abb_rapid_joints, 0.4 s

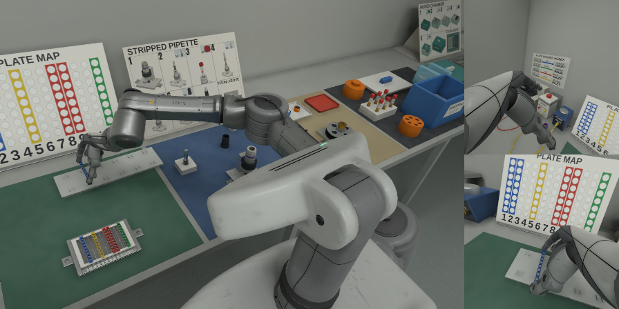R joints 86 25 -76 68 -117 49 -102, 729 141 54, -1 44 -90, 100 1 -1, 52, tips 11 3 134, 16 96 135, 7 47 75, -11 44 66. L joints -12 105 58 133 -116 89 -62, 476 394 390, 77 -14 -62, -40 -86 -31, 104, tips 9 10 133, 25 -112 135, 6 -113 135, -11 -113 131. Torso joints 592. Base. Camera -60 221 765, 61 -45 -65, -51 -85 11
T_ROB_R: MoveAbsJ [85.7,25.0,-75.6,68.0,-116.5,49.3,-101.5], vmax, fine, tool0;
T_ROB_R: g_MoveTo 52.5;
T_ROB_R: Set_thumb [10.8,3.1,133.7];
T_ROB_R: Set_index [16.4,96.3,135.1];
T_ROB_R: Set_middle [6.6,47.4,74.9];
T_ROB_R: Set_ring [-10.6,44.3,66.1];
T_ROB_L: MoveAbsJ [-12.3,104.5,58.4,132.8,-116.2,89.0,-62.2], vmax, fine, tool0;
T_ROB_L: g_MoveTo 103.7;
T_ROB_L: Set_thumb [8.8,9.9,133.1];
T_ROB_L: Set_index [24.9,-112.5,134.8];
T_ROB_L: Set_middle [6.5,-112.5,135.3];
T_ROB_L: Set_ring [-11.4,-113.3,131.3];
Set_torso [592.4];
Set_base [0.0,0.0,0.0];

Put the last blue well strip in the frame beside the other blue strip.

T_ROB_R: MoveAbsJ [88.9,26.4,-76.0,85.0,-123.0,59.0,-84.4], vmax, fine, tool0;
T_ROB_R: g_MoveTo 38.0;
T_ROB_R: Set_thumb [10.8,8.9,133.7];
T_ROB_R: Set_index [16.5,91.5,136.2];
T_ROB_R: Set_middle [6.6,47.3,75.5];
T_ROB_R: Set_ring [-10.5,44.3,66.0];
T_ROB_L: MoveAbsJ [-12.4,104.5,58.3,132.9,-116.3,89.0,-62.1], vmax, fine, tool0;
Set_torso [593.3];
